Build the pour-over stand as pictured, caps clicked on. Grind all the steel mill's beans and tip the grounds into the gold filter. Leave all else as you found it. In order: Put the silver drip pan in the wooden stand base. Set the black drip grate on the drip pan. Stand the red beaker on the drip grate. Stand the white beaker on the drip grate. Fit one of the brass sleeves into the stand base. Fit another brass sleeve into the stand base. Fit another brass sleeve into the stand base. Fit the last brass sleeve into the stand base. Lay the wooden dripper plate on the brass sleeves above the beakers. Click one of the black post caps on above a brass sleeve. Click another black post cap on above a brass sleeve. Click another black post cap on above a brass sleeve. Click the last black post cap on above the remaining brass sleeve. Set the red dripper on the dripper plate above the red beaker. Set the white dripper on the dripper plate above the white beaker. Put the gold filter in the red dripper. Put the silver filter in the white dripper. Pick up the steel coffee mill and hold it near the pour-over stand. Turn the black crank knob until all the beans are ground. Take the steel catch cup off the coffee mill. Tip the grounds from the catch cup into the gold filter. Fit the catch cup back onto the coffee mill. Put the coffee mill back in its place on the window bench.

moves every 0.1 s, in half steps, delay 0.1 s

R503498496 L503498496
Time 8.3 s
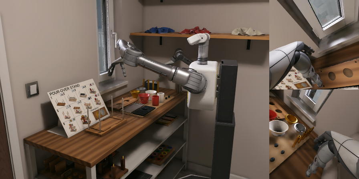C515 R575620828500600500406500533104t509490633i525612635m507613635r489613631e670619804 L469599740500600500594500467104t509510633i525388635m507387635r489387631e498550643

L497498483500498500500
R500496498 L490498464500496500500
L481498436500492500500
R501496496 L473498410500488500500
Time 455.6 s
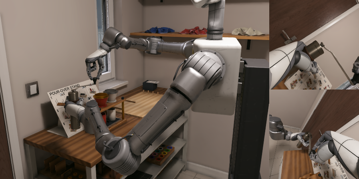C515 R453565568500600500407500464006t516536633i516568635m507548567r489546560e528534645 L424590566498484599599511504000t518458621i522455600m506465593r491470583e489602440

R501502319 Lt509457478
R455502330 Lt509456478
R414502345e400490352
R377504381i502488496e423490360 Lt509458480
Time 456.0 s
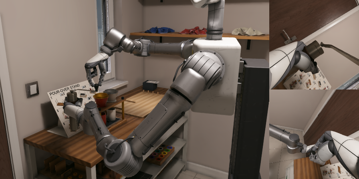C515 R450565533503600500407502463008t516532634i517565635m507548567r489546560e506533618 L423590566499482598599510503000t518458621i522455600m506465593r491470583e490603441

R350504419e442492370 Lt510454475e488486498
R335504469e457490387 Lt510455476
R333506515 Lt509457478
R347504560i502485495 Lt509456477
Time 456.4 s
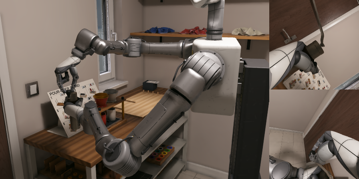C515 R423565518504600500407504463007t516534634i517567635m507548567r489546560e498530598 L424590566499482598600509503000t518458621i522455600m506465593r491470583e489602441

R370502595 Lt510454475
R399502624 Lt509455477
R431500650 Lt510455476m499491464
R471500665
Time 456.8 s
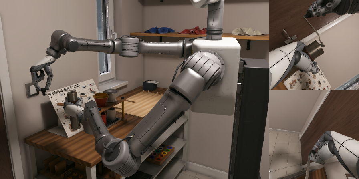C515 R394566535504600500407503463006t516536633i517568635m507548567r489546560e495528585 L424590566498482598600509504000t518458621i522455600m506465593r491470583e489602440

R514498673e522508603 Lt509456477
R556498664e544516652 Lt509458479i498498457e497500504
R596496645e569520675 Lt510454475
R628494614
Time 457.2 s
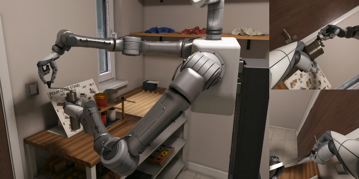C515 R394566569502600500407502463007t516535634i517567635m507548567r489546560e500529606 L423590566498483599600508503000t518458621i522455600m506465593r491470583e487600439

R655492576 Lt509458478
R671494534
R675498488 Lt509456477m500491464
R664498444 Lt509458481m500491465
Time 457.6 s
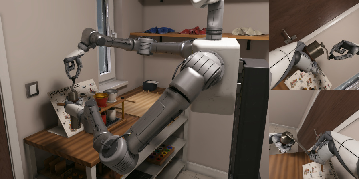C515 R428565586500600500407500463006t516537633i517569635m507548567r489546560e527534644 L424590567499485599599510503000t519458620i522455600m506466593r491470583e487600439

R644500399e528500523 Lt510455476m500491464
R613500366e480494484 Lt509457478m500491465
R575502339t503514495i503482494 Lt509457478m500491464
R533504323 Lt509456477m500491465
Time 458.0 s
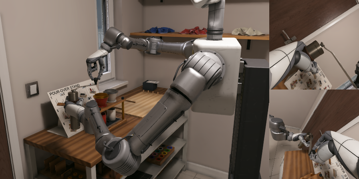C515 R455565566500600500407500464006t516536633i517568635m507548567r489546560e526534644 L424590566498484599599511504000t518458621i522455600m506466593r491470583e489602440

R485504319 Lt510454476m500491464
R442502331t503518494i501486495 Lt510454475m500491465
R402504355 Lt509457478i499498457m500491464
R369504390i501489496
